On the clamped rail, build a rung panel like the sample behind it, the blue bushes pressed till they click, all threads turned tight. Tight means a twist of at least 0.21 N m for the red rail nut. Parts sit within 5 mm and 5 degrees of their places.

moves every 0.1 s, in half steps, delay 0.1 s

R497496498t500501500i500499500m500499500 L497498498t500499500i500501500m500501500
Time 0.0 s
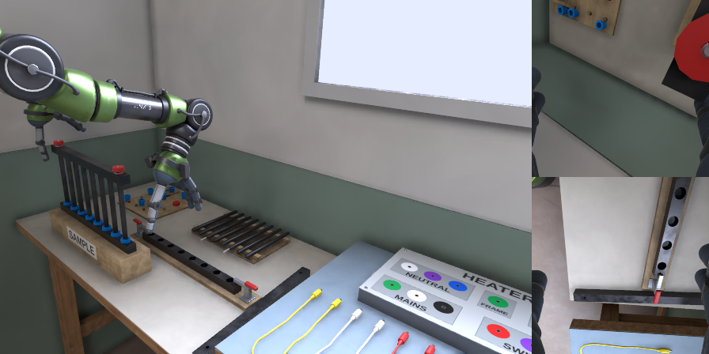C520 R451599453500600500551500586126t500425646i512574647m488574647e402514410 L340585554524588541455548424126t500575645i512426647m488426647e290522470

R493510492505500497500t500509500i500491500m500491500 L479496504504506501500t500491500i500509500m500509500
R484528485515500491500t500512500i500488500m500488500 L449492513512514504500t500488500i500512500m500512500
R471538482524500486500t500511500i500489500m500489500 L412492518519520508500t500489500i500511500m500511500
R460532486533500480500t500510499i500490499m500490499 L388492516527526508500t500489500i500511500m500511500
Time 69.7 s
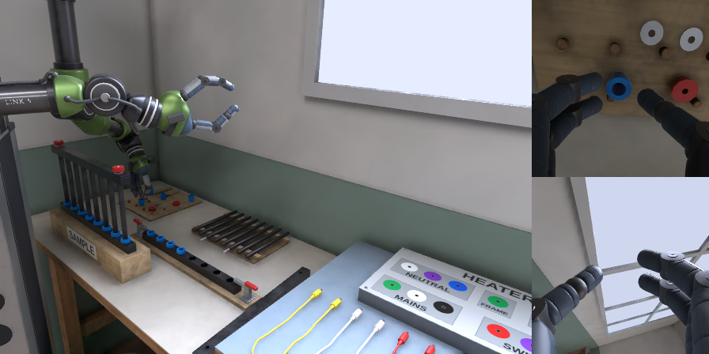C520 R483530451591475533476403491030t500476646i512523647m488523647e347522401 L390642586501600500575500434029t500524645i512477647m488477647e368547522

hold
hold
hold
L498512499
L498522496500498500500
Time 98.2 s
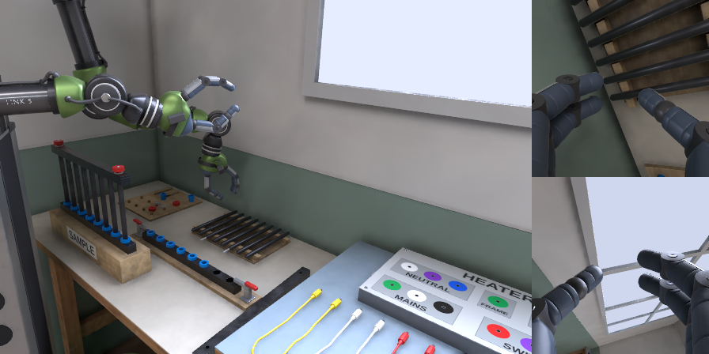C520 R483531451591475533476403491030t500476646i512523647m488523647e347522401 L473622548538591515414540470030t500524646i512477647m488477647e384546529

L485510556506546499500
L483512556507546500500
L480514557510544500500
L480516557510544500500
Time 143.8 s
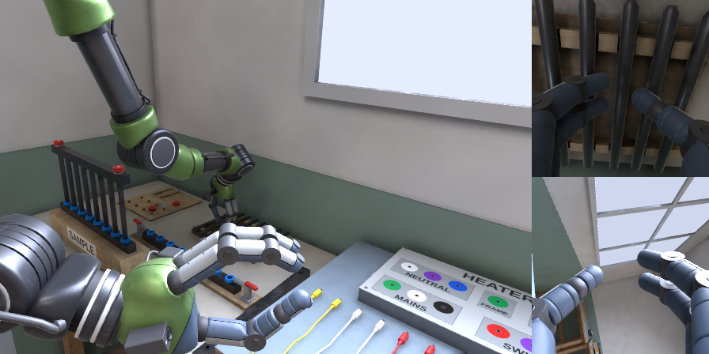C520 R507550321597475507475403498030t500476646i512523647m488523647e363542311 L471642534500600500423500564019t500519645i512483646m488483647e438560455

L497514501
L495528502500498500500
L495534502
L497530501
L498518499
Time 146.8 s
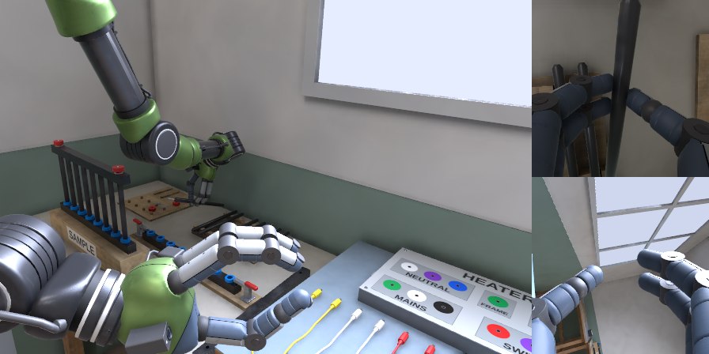C520 R507550321597475507475403498030t500476646i512523647m488523647e363542311 L444627544461592489438483576007t500512644i512487646m488487646e437557462

L434458496481514538500
L443464489479514537500t500479489m500521490
L451466481479516537500
L460470474479516537500
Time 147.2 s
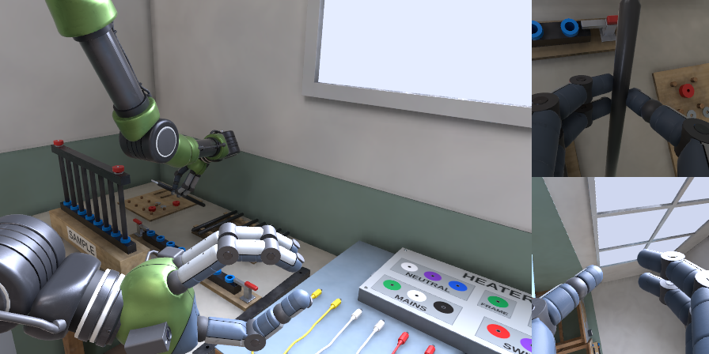C520 R507550321597475507475403498030t500476646i512523647m488523647e363542311 L431620544440578483450480584007t500512644i512487646m488487646e437557463

L469474466479518537500
L478480459479518537500
L486484455479520537500
L491486452481520536500
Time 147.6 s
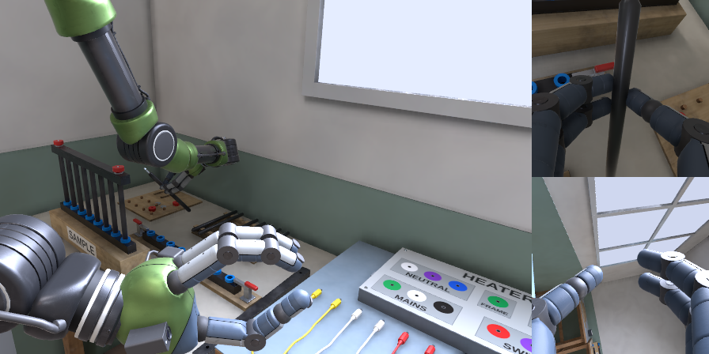C520 R507550321597475507475403498030t500476646i512523647m488523647e363542311 L424615538422559481464482591007t500512644i512487646m488487646e436558460

L494488449481520536500
L497486448481520536500
L499486449481520536500
L499484449483520537500
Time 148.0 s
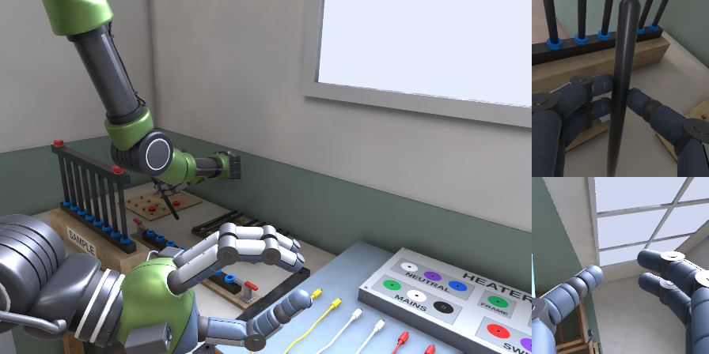C520 R507550321597475507475403498030t500476646i512523647m488523647e363542311 L423612530409538486480487597007t500512644i512487646m488487646e435561452

L500480451483520537500
L499478453484520539500
L500480456485518537500
L493498464490514530500
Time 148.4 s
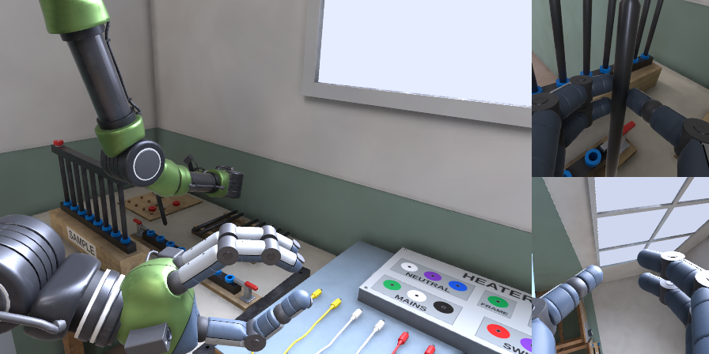C520 R507550321597475507475403498030t500476646i512523647m488523647e363542311 L423608522401515495495495600007t500512644i512487646m488487646e432564444

L487514476493508519500
L487518487497504509500
L493510496
hold
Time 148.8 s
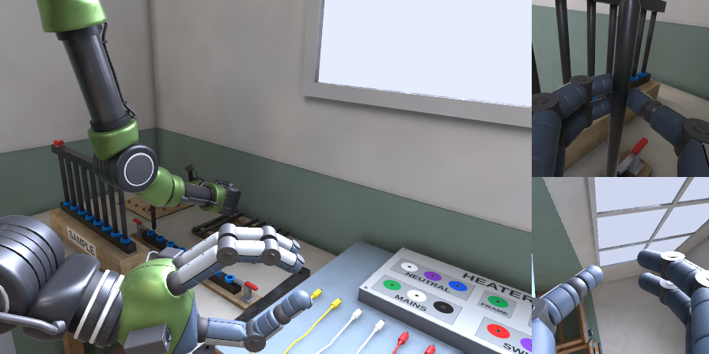C520 R507550321597475507475403498030t500476646i512523647m488523647e363542311 L421609517400500502502500600007t500512644i512487646m488487646e430565440

L500500500500500500500
hold
hold
L498498499t500480490m500522489
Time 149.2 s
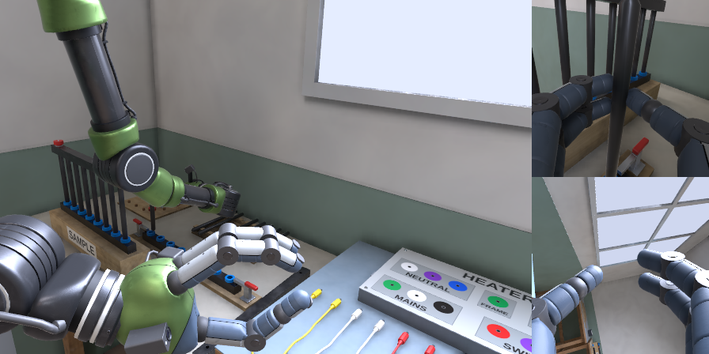C520 R507550321597475507475403498030t500476646i512523647m488523647e363542311 L421609517400500502502500600007t500512644i512487646m488487646e430565441

L494498498
L490498499
L485498499
L487502500
L494506500
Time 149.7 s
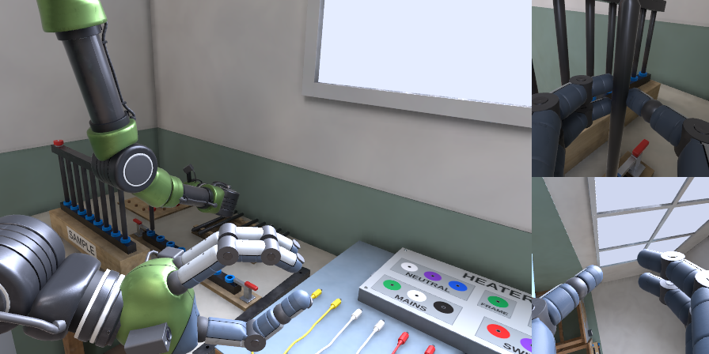C520 R507550321597475507475403498030t500476646i512523647m488523647e363542311 L420609517400500502502500600007t500512644i512488646m488488646e430565440

L498510499
L501512498
L499512497
L498512499
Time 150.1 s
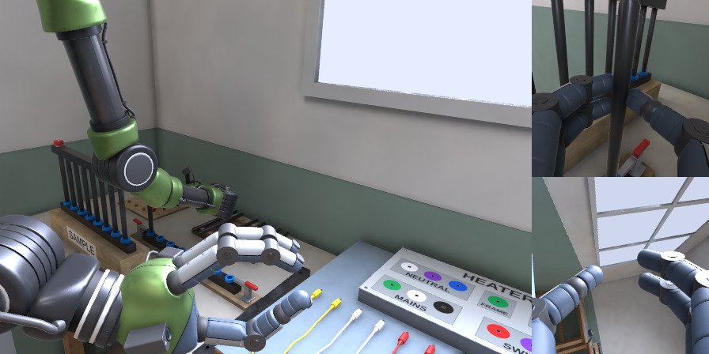C520 R507550321597475507475403498030t500476646i512523647m488523647e363542311 L419611517400500502502500600007t500512644i512488646m488488646e430565441

L498512499
L500512500
L501514498
L501514498
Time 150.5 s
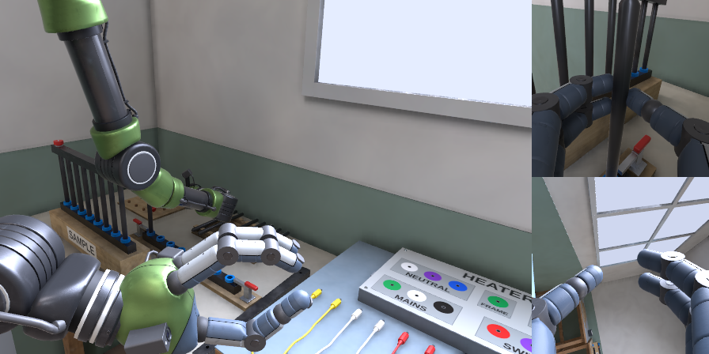C520 R507550321596475507475403498030t500476646i512523647m488523647e363542311 L419613517400500502502500600007t500512644i512488646m488488646e431564442

L499512497
L498512499
L498512499
L500512500
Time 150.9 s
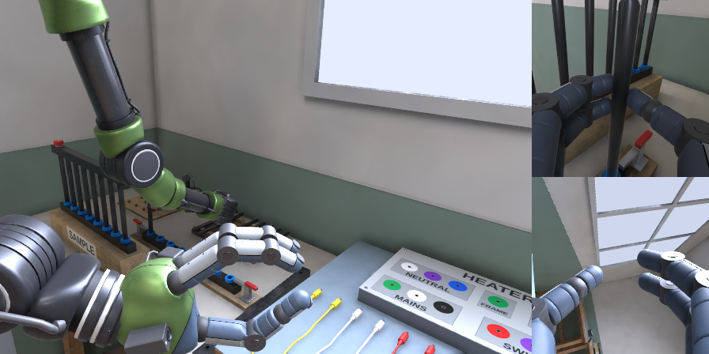C520 R507550321597475507475403498030t500476646i512523647m488523647e363542311 L419616517400500502502500600007t500512644i512488646m488488646e433564444

L501510498
hold
hold
hold
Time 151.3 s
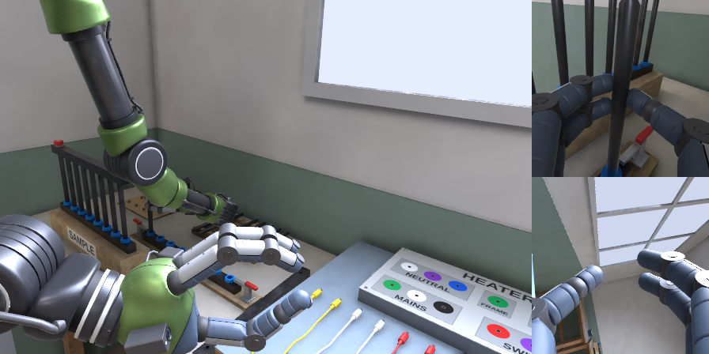C520 R507550321597475507475403498030t500476646i512523647m488523647e363542311 L419618517400500502502500600007t500512644i512488646m488488646e434563446

Lt500486494i500514494m500516493
L501498498t500496498i500504498m500505498
L503498499t500501500i500499500m500499500
L507498498t500502500i500497500m500498500
L532494498503500499500m500498500
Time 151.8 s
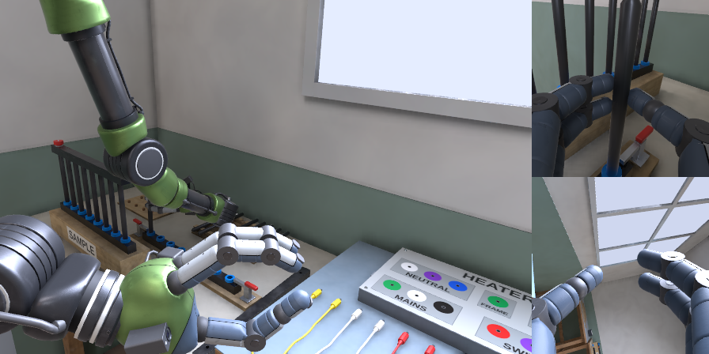C520 R507550321597475507475403498030t500476646i512523647m488523647e363542311 L419618517400500502502500600010t500514644i512487646m488487646e434563446

L559492501504498495500
L569496509507492486500i500499500m500498500
L559502518511486474500t500502500i500498500m500498500
L543508523514484465500t500503501m500498500
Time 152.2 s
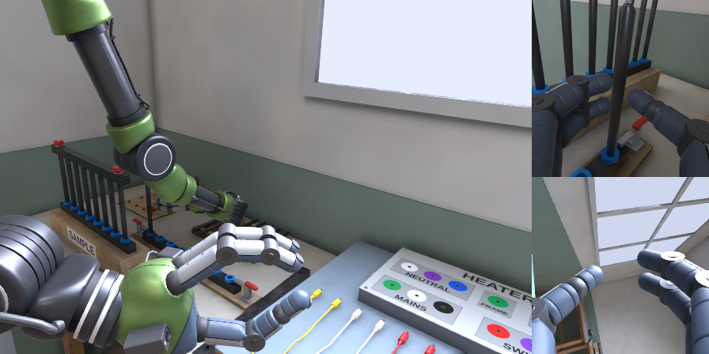C520 R507550321596475507475403498030t500476646i512523647m488523647e363542311 L427617517400503501500498600013t500515644i512485646m488485646e440561450

L531512526517482462500i500499501
L525512526517482462500t500502501i500499501
L523512525517482462500
L523512525517484462500
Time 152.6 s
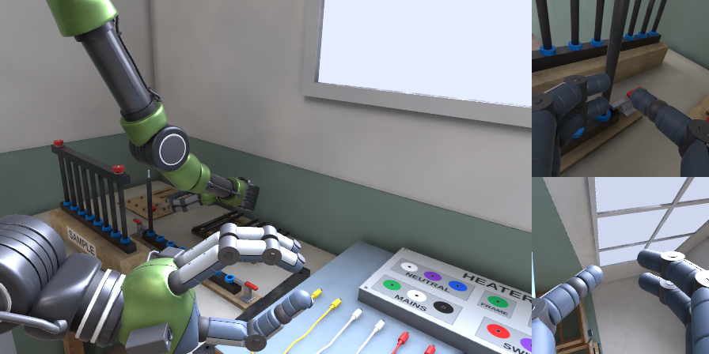C520 R507550321597475507475403498030t500476646i512523647m488523647e363542311 L435620522404525491488489599018t500518645i512483647m488483646e445558456

L523512525517484462500
L523512525517482462500
L523512525517482462500
L523514525517482462500
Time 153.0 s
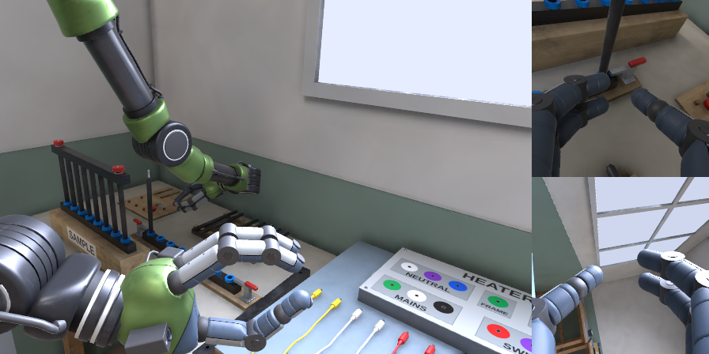C520 R507550321597475507475403498030t500476646i512523647m488523647e363542311 L439623526414548486474483595018t500518645i512483647m488483646e445556459

L521514524517484462500
L521514524517484462500
L522514522517482462500
L521512524517482462500
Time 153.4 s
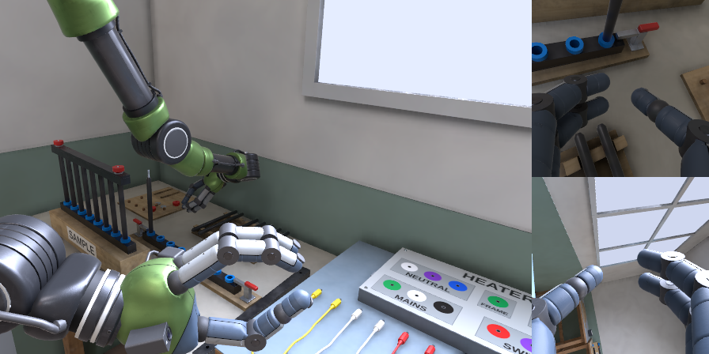C520 R507550321597475507475403498030t500476646i512523647m488523647e363542311 L444626531430569483460481590018t500518645i512483647m488483646e444556461

L521512524517482462500
L521514524517484462500
L522514522517484462500
L522514522517482462500
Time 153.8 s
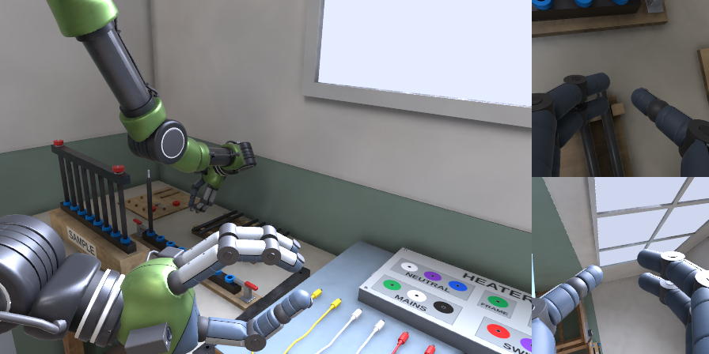C520 R507550321597475507475403498030t500476646i512523647m488523647e363542311 L449630536450585485446483582018t500518645i512483647m488483646e442556461

L520514522517482462500
L520514522517482462500
L520516522517484462500
L520516522517484462500
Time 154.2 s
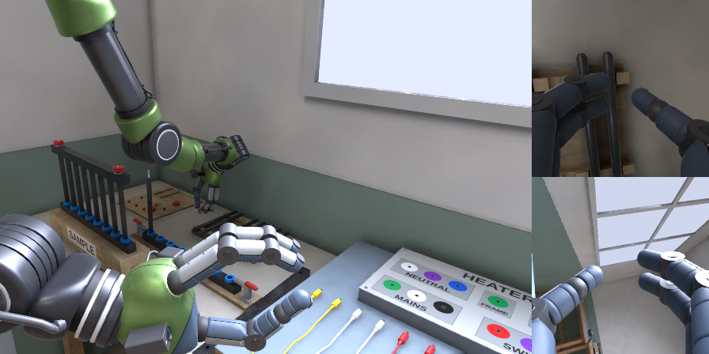C520 R507550321597475507475403498030t500476646i512523647m488523647e363542311 L453633540473596491434489574018t500518645i512483647m488483646e438558460

L520520522517484463500
L516532516512486470500
L509544510509492480500
L503536503
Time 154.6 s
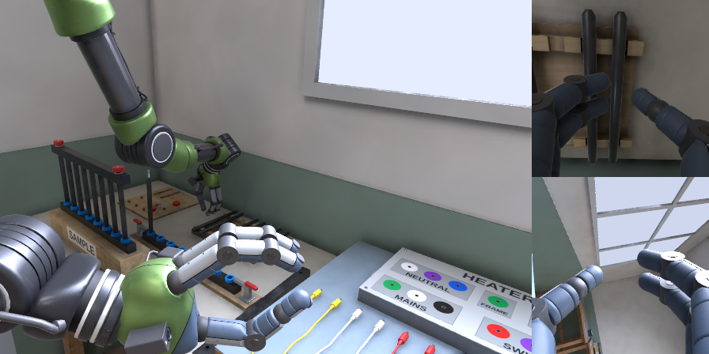C520 R507550321596475507475403498030t500476646i512523647m488523647e363542311 L457637545496600499425498566018t500518645i512483647m488483646e435559459

hold
hold
hold
hold
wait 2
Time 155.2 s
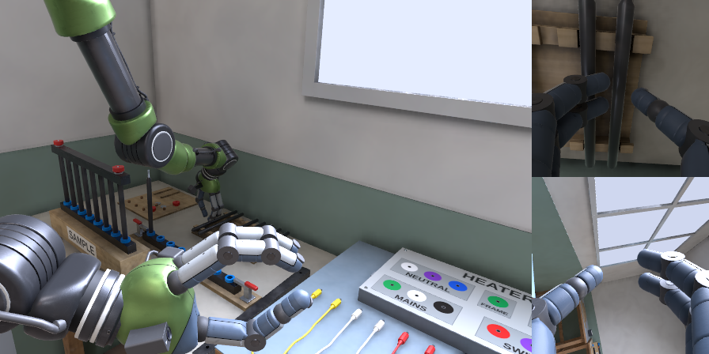C520 R507550321597475507475403498030t500476646i512523647m488523647e363542311 L458642545500600501424500565018t500518645i512483647m488483646e435558460

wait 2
L499512497500498500500
L499526497
L501534498498496499500
L500532500
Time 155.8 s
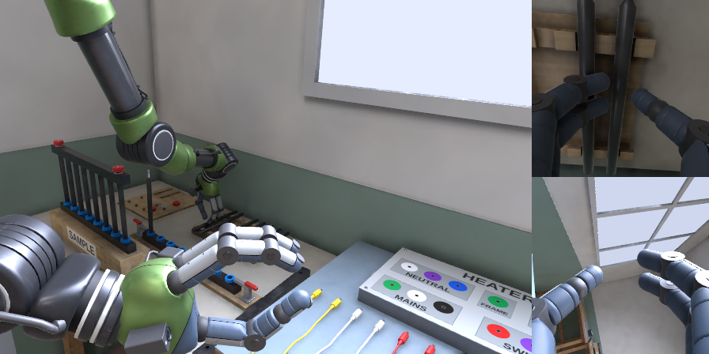C520 R507550321597475507475403498030t500476646i512523647m488523647e363542311 L458645545500600500424500565018t500518645i512483647m488483646e436558461

L500520500
hold
hold
Li500498500m500498501
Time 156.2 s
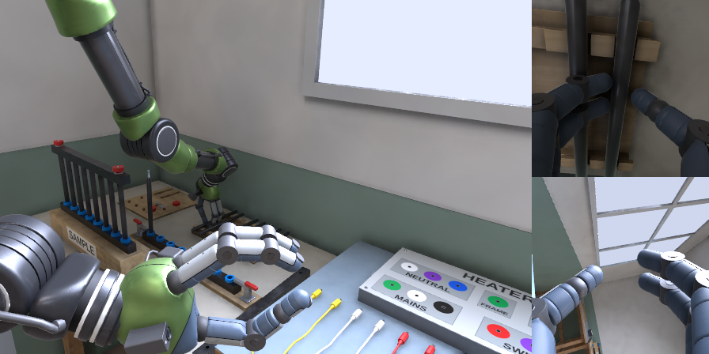C520 R507550321596475507475403498030t500476646i512523647m488523647e363542311 L458648546500600499423501564017t500518645i512484646m488484646e437556464

Li500497500
Lt500496500i500503501m500502501
Lt500495500i500503501m500504501
Lt500495500i500504500m500504500
Lt500495498m500503498
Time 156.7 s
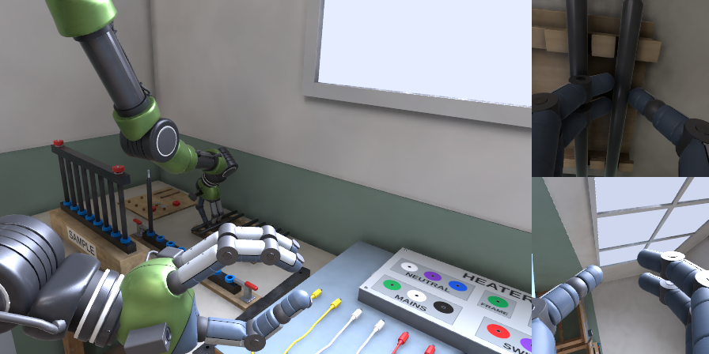C520 R507550321596475507475403498030t500476646i512523647m488523647e363542311 L458648545501600499423501564012t500515646i512487647m488486647e437556464

Lt500486493i500510495m500510495
Lt500478488i500516492m500516492
L499494497i500517492m500517492
L499466496t500479489i500518492m500518492
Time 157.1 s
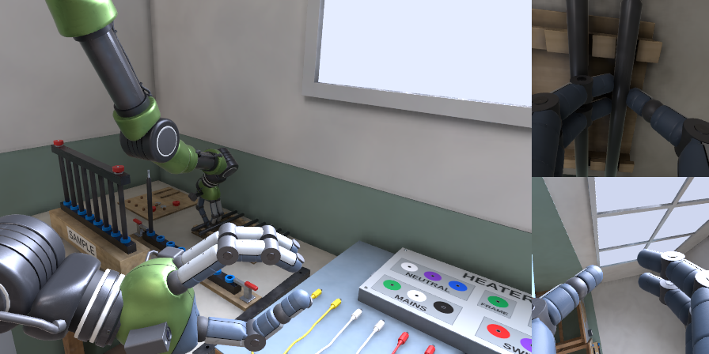C520 R507550321596475507475403498030t500476646i512523647m488523647e363542311 L458648545500600499423501564008t500512644i512488646m488487646e437556464

L501436492499502504500t500479489m500519492
L505422479495508515500
L507430460487514525500
L509444450484518535500
